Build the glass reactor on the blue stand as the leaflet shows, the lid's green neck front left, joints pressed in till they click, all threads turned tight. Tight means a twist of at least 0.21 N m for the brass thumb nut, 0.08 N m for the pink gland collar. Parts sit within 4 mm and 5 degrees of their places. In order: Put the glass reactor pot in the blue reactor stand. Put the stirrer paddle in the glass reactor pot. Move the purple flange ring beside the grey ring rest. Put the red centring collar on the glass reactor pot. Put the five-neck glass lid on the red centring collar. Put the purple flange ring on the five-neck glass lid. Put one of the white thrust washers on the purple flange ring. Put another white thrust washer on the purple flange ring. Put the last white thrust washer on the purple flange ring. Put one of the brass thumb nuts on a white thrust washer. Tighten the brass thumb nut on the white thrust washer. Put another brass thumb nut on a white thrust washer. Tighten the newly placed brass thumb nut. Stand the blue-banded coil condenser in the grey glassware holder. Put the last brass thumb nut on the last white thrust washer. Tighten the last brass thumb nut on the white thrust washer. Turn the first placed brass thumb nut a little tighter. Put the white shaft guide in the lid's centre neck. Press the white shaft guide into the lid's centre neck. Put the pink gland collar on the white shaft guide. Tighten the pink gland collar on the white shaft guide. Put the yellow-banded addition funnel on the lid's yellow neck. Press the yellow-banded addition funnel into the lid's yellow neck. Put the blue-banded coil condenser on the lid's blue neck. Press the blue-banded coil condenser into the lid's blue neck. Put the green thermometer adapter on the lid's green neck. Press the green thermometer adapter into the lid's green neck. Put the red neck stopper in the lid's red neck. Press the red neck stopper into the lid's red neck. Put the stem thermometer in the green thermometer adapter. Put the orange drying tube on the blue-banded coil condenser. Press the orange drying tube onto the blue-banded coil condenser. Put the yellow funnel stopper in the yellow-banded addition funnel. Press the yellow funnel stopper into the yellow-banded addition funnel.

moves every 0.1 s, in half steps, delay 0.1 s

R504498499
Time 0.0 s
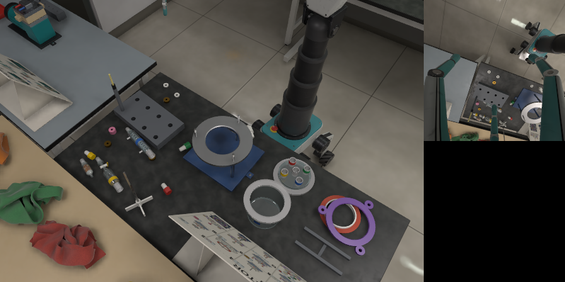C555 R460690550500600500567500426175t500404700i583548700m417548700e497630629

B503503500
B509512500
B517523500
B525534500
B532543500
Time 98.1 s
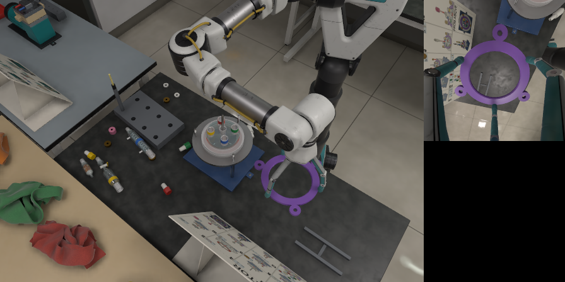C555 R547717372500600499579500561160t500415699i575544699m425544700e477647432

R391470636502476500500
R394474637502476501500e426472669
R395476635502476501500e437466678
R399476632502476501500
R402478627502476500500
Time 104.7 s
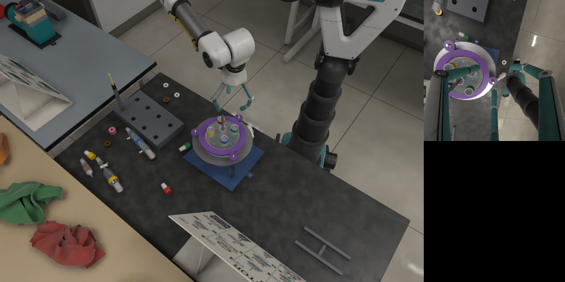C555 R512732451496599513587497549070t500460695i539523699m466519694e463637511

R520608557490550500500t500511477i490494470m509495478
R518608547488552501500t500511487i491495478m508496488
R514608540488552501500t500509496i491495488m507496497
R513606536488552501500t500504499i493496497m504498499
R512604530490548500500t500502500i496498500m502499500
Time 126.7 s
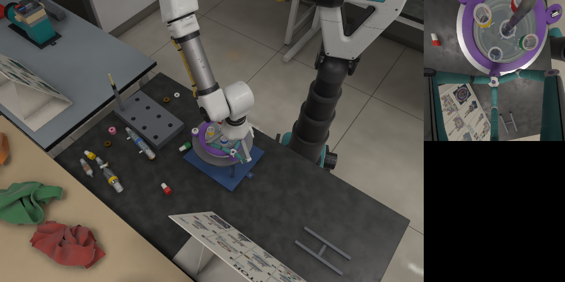C555 R512743402500600500600500504016t500485666i513508667m488507666e477600443

R505514505
R505520505
R505522503
R504522501
R505520503e491524498
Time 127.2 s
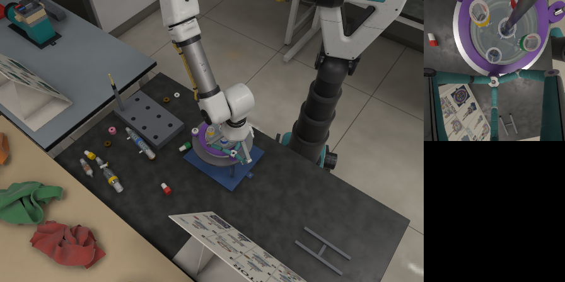C555 R513747402500600500600500504016t500486666i512508666m487507666e478602441

R503516503e487526505
Re489522507
hold
hold
hold
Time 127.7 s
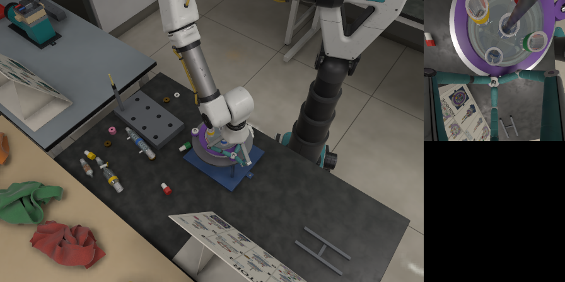C555 R513749402500600500600500504016t500486666i512508667m487507666e477604441

Rt500503498i495497497m506498497
Rt500500501i499500500m501500500
Rt500499500i501500500m499500500
Rt500498500i502501500m498501500
R502500501t500497500i503501500m498501500
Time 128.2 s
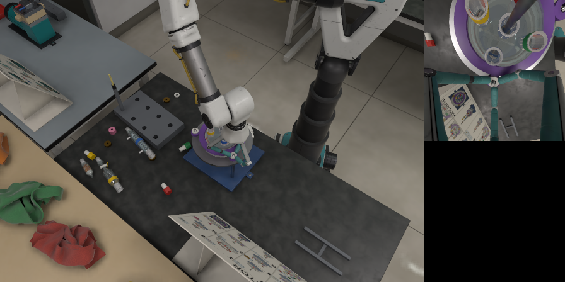C555 R513749402500600500600500504017t500485665i512508667m486508667e477604441

Rt500496500i503502500m497502500
Rt500495501i503502500m497502500
Rt500496501
Rt500498501i502501500m498501500
Ri502500500
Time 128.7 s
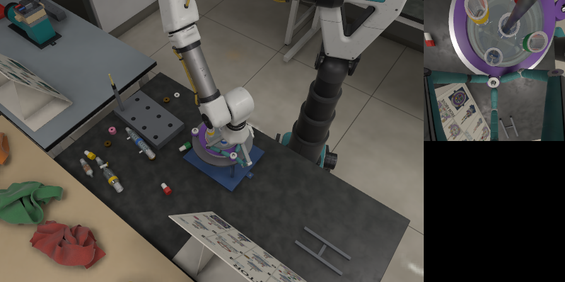C555 R513749402500600500600500504029t500479666i518511667m482510667e477605441

Rt500500501m499501501
Rt500499501i501500501
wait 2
R502486501
R502472501
R502450501
R502426501
R504392501
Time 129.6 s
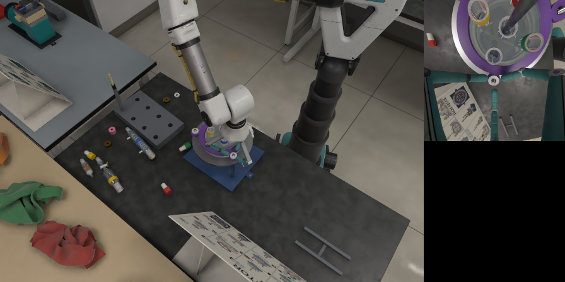C555 R512745402500600500600500504031t500478667i519511668m481511668e476601444

R504366501
R505358503e489444596
R505366503e489456589
R505394503
R502424501
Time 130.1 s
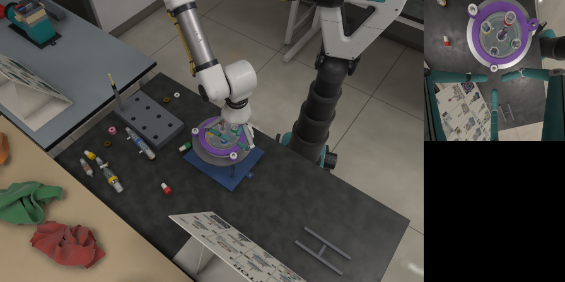C555 R513720402500600499600500504031t500478667i519511668m481511668e475590461

R502456501
hold
hold
hold
hold
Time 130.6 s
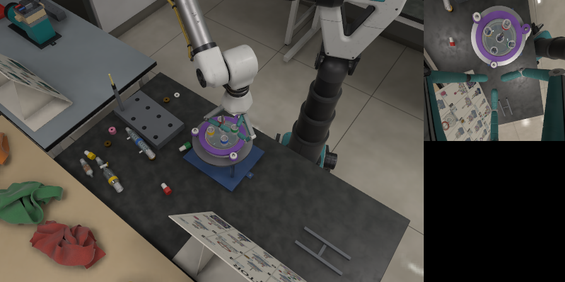C555 R513713402500600500600500504031t500478667i519511668m481511668e475588464

hold
B500500493
B500500480
B500500465
B501501452
B501501441
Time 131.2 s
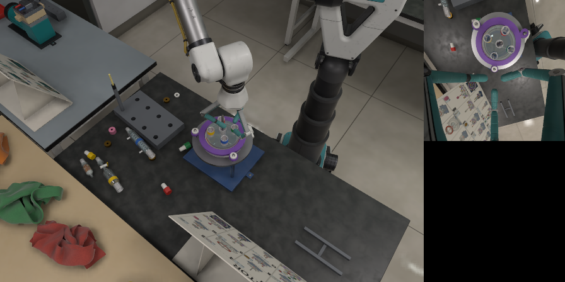C555 R507713409500600500600500496031t500478667i519511668m481511668e475588476

B500501433
B500500428
B501501426
B501501427
B500501432
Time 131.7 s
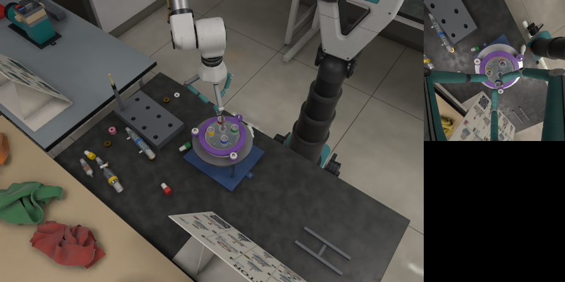C555 R494713436500600500596500471031t500478667i519511668m481511668e479588510

B500500440
B500501450
B500501462
R503498497 B500500476
hold
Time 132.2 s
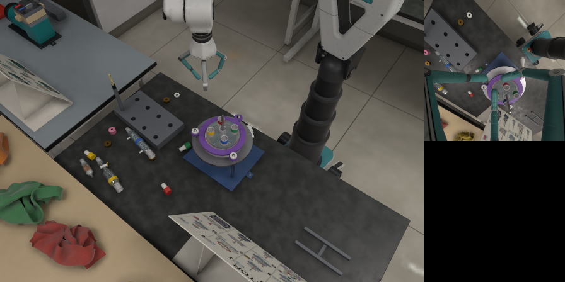C555 R489713458500600500589500453031t500478667i519511668m481511668e487588530

hold
B500500500
B495499500
B482496500
B467492500
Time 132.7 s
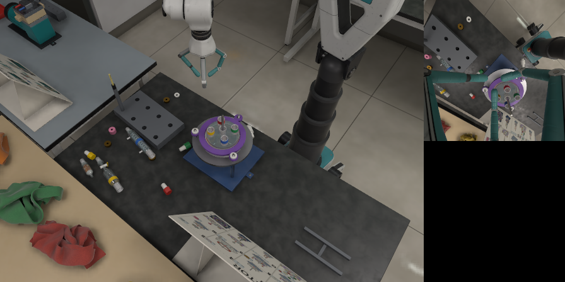C555 R489713460500600500588500453031t500478667i519511668m481511668e489588533

B458490500
B458490500
B468493500
B484497500
hold
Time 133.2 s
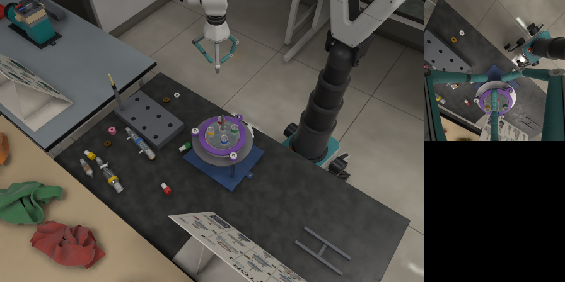C555 R501713477500600499588500453031t500478667i519511668m481511668e499588548

hold
hold
hold
hold
hold
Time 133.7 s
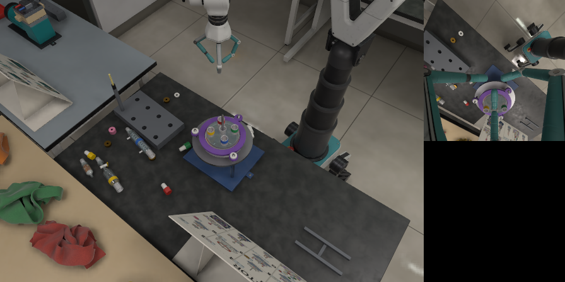C555 R501713476500600500588500453031t500478667i519511668m481511668e500588547

hold
hold
hold
hold
R500498500
R495496505500502502500
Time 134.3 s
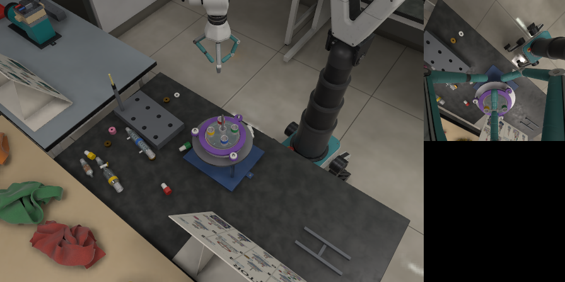C555 R501713476500600500588500453031t500478667i519511668m481511668e500588548

R486494510499504502500
R473492517499508504500
R461490526499512506500e510502539
R449488535498514507500e515500544
R439486544498518509500
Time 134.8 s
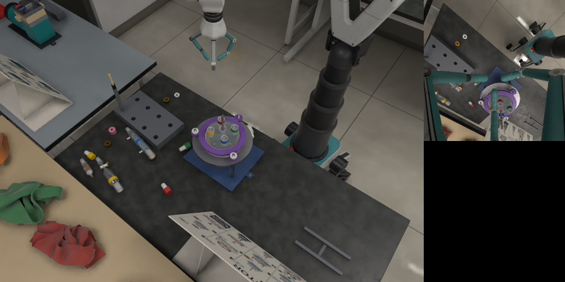C555 R495712480498600499585502448031t500478667i519511668m481511668e501588553

R430486552496520509500
R425486562496522509500e525508568
R421488573496524509500
R419490582496526509500
R421494589496528509500
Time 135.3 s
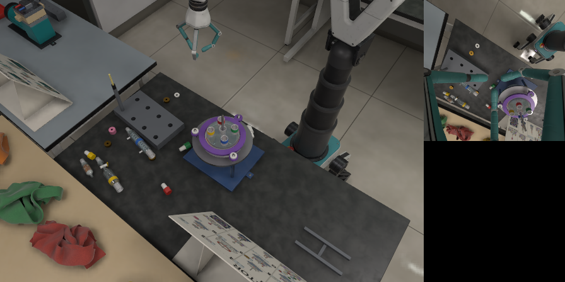C555 R479710492492600497576504436031t500478667i519511668m481511668e506589566

R425502595496530507500
R429510598495530505500
R436520600495530503500
R446530598494528501500e529558577
R455540593494526499500e526568574
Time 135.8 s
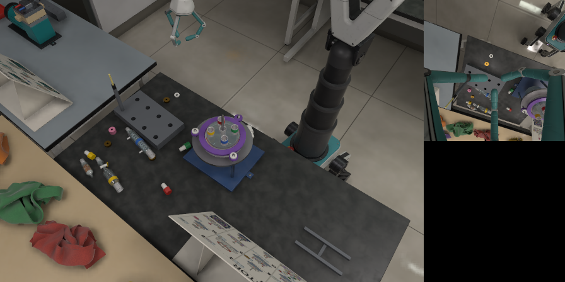C555 R464712511488599494562503421031t500478667i519511668m481511668e513597582

R464552587493524498500e523580568
R474564577493522496500e519588561
R483576564495520495500e515592552
R492586549494516493500e508600541
R498592535494512491500e501602529
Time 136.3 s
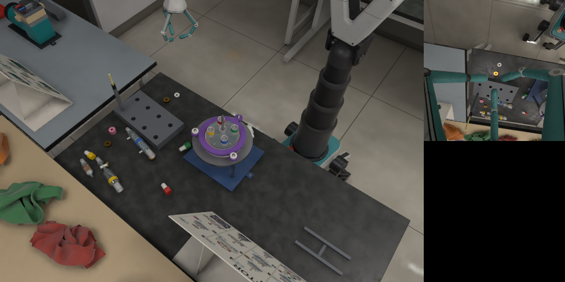C555 R458725526490599491549497413031t500478667i519511668m481511668e516613594

R504596517496508491500e494602516
R509598502496504491500e486600503
R512596489498500490500e480594495
R511592477498496490500e477586481
R511588469500494492500
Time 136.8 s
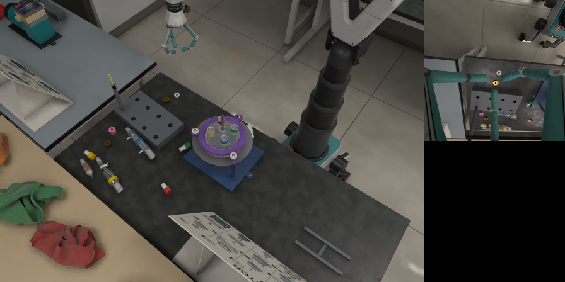C555 R459745527497599488546491412031t500478667i519511668m481511668e514632596

R511582460502492491500
R510574456502488493500e466568461
R505564453503486497500e464556455
R501554452506484499500e460544448
R496546451506484501500e460534446
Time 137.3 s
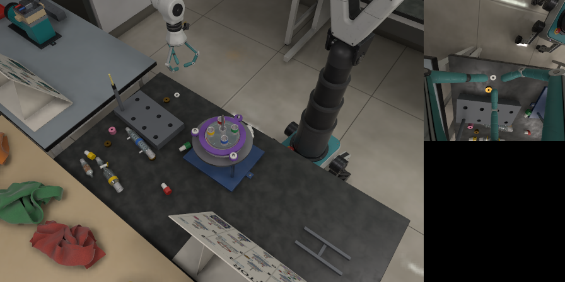C555 R461760519503599489552489416031t500478667i519511668m481511668e508645588

R493538456508484500500e462526446
R490530459509484502500e464520447
R487522466509484504500e467512450
R486516468507486504500e470512452
R485510473507488504500e476504461
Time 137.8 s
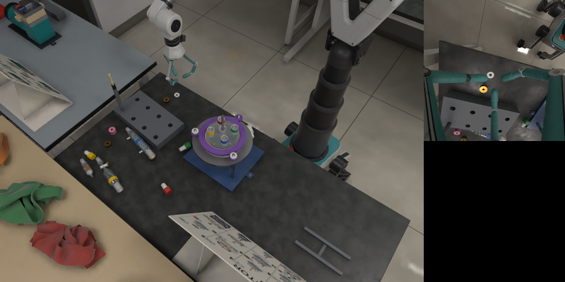C555 R458767512503600495561494421031t500478667i519511668m481511668e501648578

R486506477507490504500e479504464
R487504482507490504500e482500469
R488502486505492503500e486500475
R491500490505494503500e489500480
Re492502485
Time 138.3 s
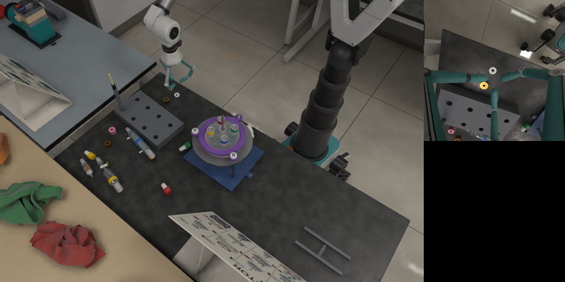C555 R455768508501600499566499425031t500478667i519511668m481511668e497648572

hold
hold
hold
R502508500
R504524499
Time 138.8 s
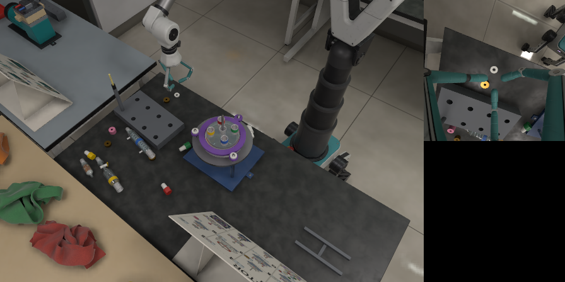C555 R455768508500600500567500426031t500478667i519511668m481511668e497648571

R504548499
R504566501
R502566501
R502552501
R502532501
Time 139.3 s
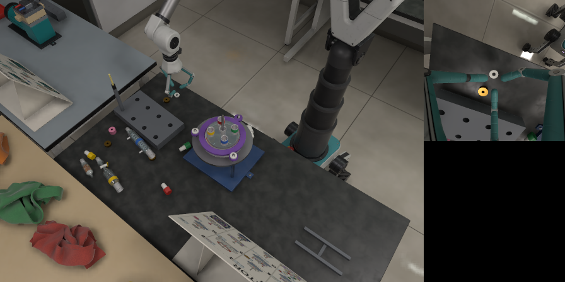C555 R455780508501600500567500425031t500478667i519511668m481511668e496653567

R504514499
hold
hold
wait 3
R502504500500498502500
R500512502
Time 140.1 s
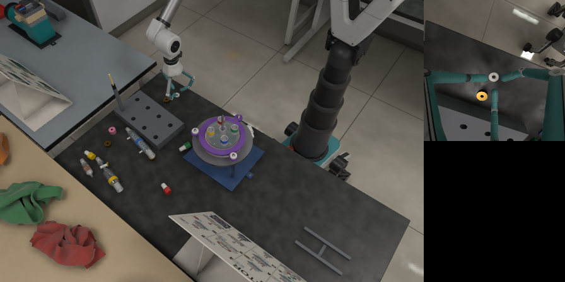C555 R455782508500600500567500426031t500478667i519511668m481511668e496654566

R500524502
R500532502
R502530500
R504524499
R502514500
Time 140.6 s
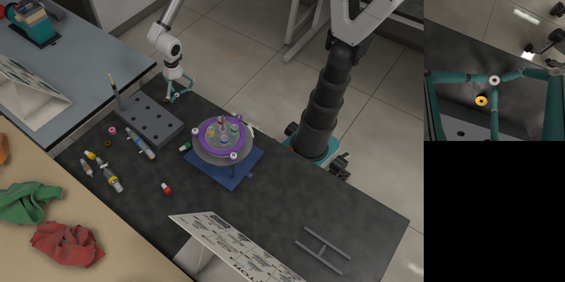C555 R454787508500600500567500426031t500478667i519511668m481511668e495657564

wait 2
Ri501500500
Rt500500501
hold
Rt500502501i498498500m502498500
Rt500504501i496497500m504497500
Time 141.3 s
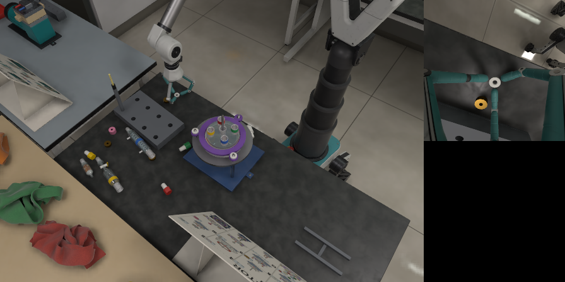C555 R454788508499600500567501426030t500479667i519511667m482511667e495658563

hold
Rt500504501i496498500m504498500
Rt500504501i496498500m504498500
Rt500500501i500501500m501500500
Rt500502499i496498498m504498498
Rt500505496i492495495m508495495
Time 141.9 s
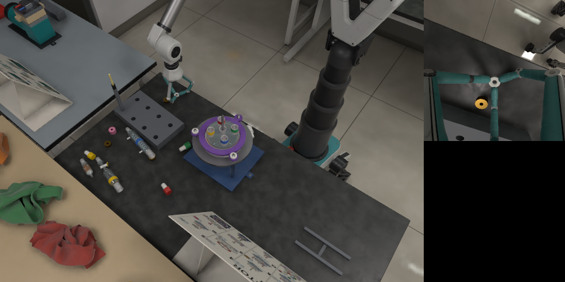C555 R454788508499600500567501426020t500484667i515508667m486508668e495658563

Rt500509495i488493493m511493493
Rt500508496
Rt500506497i489494494m510495494
Rt500505499
hold
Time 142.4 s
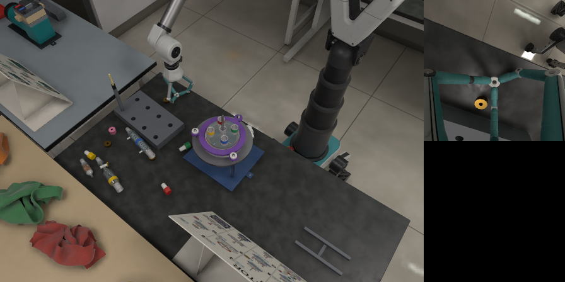C555 R454789508499600500567501426017t500487664i514508667m487507666e495658563

hold
R504490501
R504480501
R506468499
R507460496500498500500
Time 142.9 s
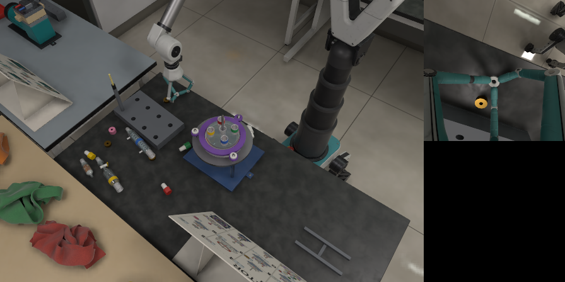C555 R454787508500600500567501426017t500486666i514507667m487507666e495657564

R518458483500494500500
R532458470500488500500
R557452447500480500500e496480501
R576444426500472500500e492478492
R593434411500464500500e487478482
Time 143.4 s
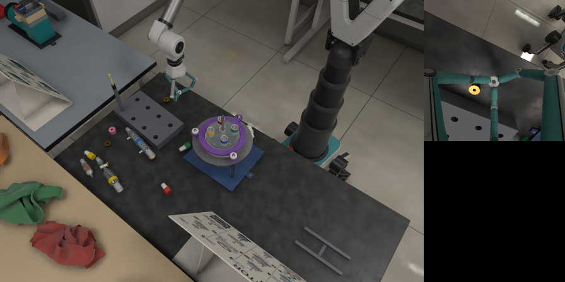C555 R461778501499600500574500433017t500486666i514507667m487507666e495653566

R605428398500460500500
R610426395502458500500
R613424390501458498500
R611424390501458498500
R611424390500458498500t500507496i489495494m510496496
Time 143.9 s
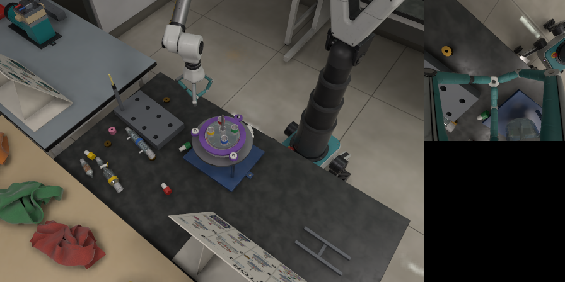C555 R482764480500600500590500456017t500486666i514507667m487507666e492650558

R610426395500458500500e476488428
R607428398500460500500
R600432405500462500500
R591438412500466500500
R589440416500466500500
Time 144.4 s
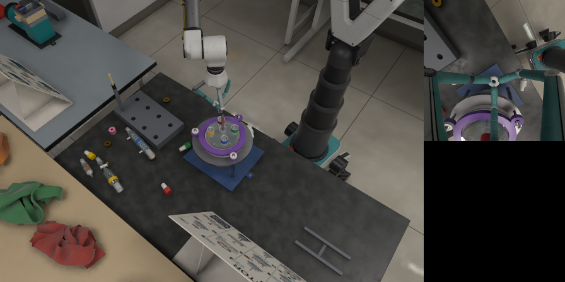C555 R502751461500600500598500481016t500486666i513508666m487507667e487648543

R587442417500466500500
R582446422502468500500e491488412
R573452430502472500500m511496494e494486417
R557466447500480500500
R539484466500486498500
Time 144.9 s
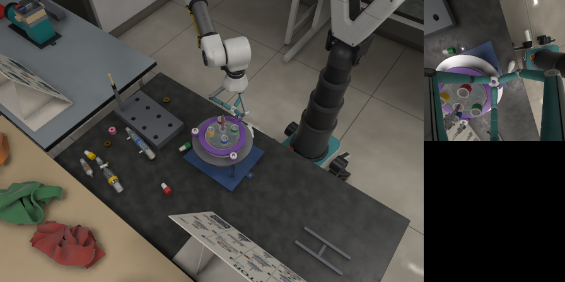C555 R517741446499600500600501501016t500486666i513508666m487507667e485646525

R522502482
R511514493
R505516497
hold
hold
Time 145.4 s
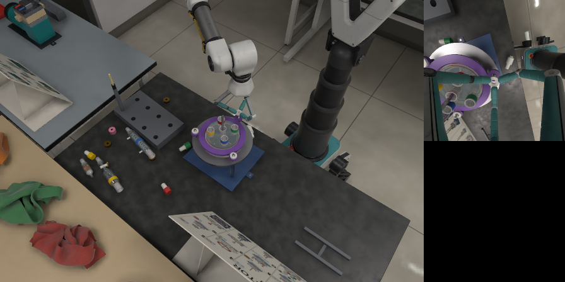C555 R519743443500600500600500505016t500486666i513508666m487507667e486647522

hold
hold
R502498501500500502500
hold
hold
hold
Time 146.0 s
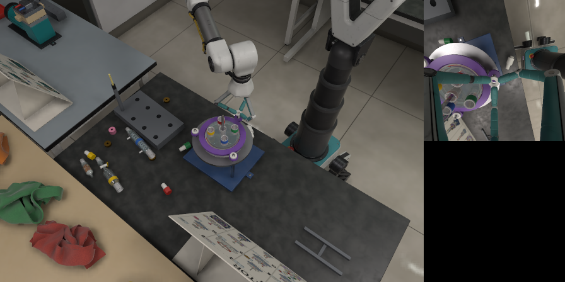C555 R519743444500600500600500505016t500486666i513508666m487507667e486648522

R504504499
R504510501
R504516501
R504518501
R504520501
R504520499
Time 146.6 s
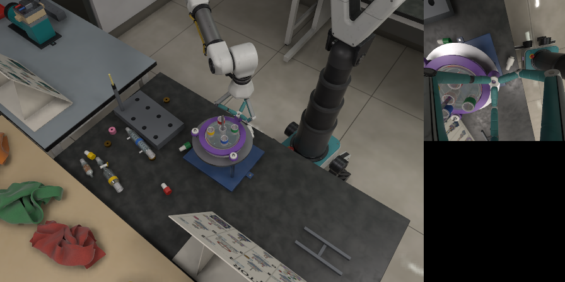C555 R519746444500600500600500505016t500486666i513508666m487507667e486649522

R502518500
R502514500t500506497i490493494
hold
hold
hold
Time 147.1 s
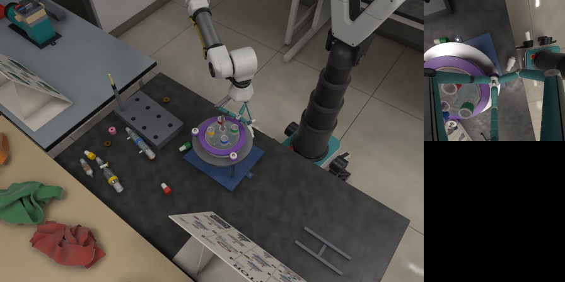C555 R519749444500600500600500505016t500486666i513508667m488507667e486650521

Rt500503498i495496497m506498497
Rt500501500i499500500m500500501
Rt500499500i501501500m499500500
Rt500498500i502501500m498501500
Rt500497500i503501500m497501500
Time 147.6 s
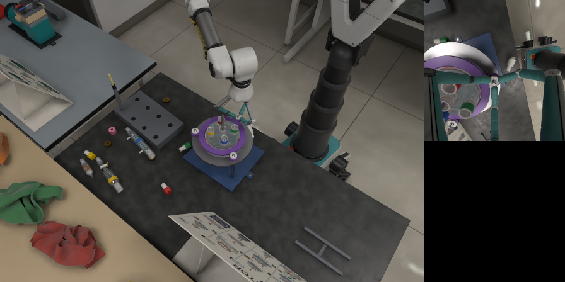C555 R519749444500600500600500505017t500485666i513508667m487508667e486651521

Rt500496500i503501500m497502500
Rt500494501i504502500m496503500
hold
Rt500497502m497501501
hold
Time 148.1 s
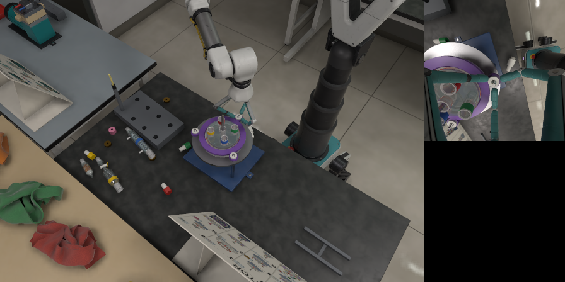C555 R519749444500600500600500505030t500478667i519510667m482511667e486651521

Ri500500501
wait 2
R502488500
R504476499
R504456499
R504444501
R502442500
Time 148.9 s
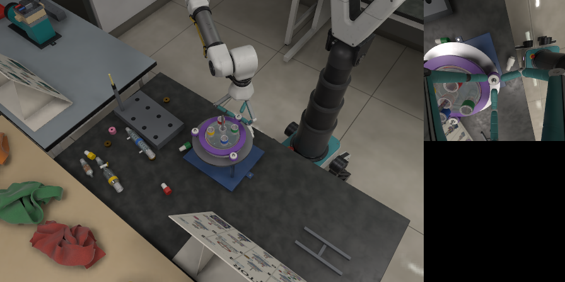C555 R519745444500600500600500505031t500478668i519510668m481511668e486648522

R502450500
R502468500
R502482500
hold
hold
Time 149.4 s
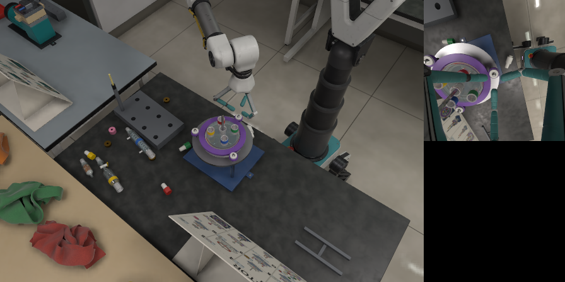C555 R519738444500600500600500505031t500478668i519510668m481511668e485646523

hold
Ri501501500
Rt500491510i507505510m493504510
Rt500468526i527516526m474516526
Rt500443530i549528530m451529530
Rt500444519i554531519m446531519
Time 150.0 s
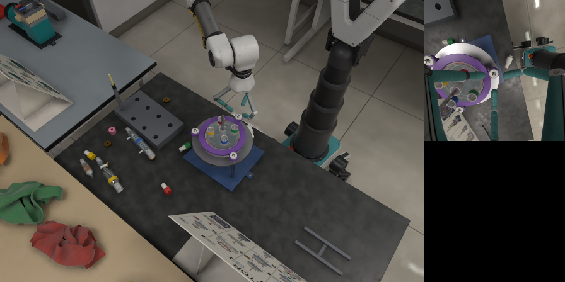C555 R519738444500600500600500505074t500455688i537522688m463521688e485646523

Rt500466507i535520506
Rt500483500i515509500m484509500
hold
hold
R499488504500496500500t500502500i498499500m503498500e499488511
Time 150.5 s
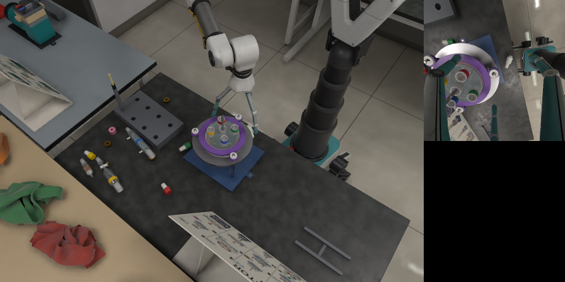C555 R519738444500600500600500505175t500405700i583548700m416548700e485646523

R490478511500490500500t500508500i493496500m508496500
R465470527500474500500t500511500i490494500m510494500
R439472546500454500500t500510499i491494499m509495499
R413478565500436500500t500510499i491495499m509495499
R394486580500422500500t500511500i491494500m509495500
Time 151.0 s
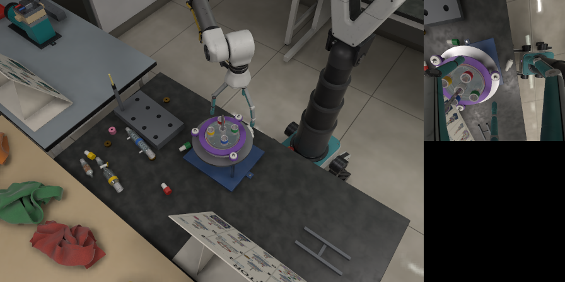C555 R513734448500600500598500520152t500417700i571541700m428541700e485642532

R378492592500410500500t500513500i489494500m511494500
R370494598500402500500t500513500i489494500m511494500e522480622
R365496603500398500500t500512500i490494500m510494500
R361500604500396502500t500512500i489494500m511494500
R363512604500396502500t500512500i489494500m511494500
